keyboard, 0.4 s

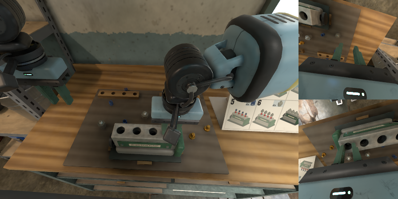R 61 332 176, 0 100 0, -100 0 4, 23. L -253 263 236, 0 100 0, -100 0 5, 33. Base. Head 3 48. Camera 472, 0 74 67, 100 0 0

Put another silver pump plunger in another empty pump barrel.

R> d2 r3 w5
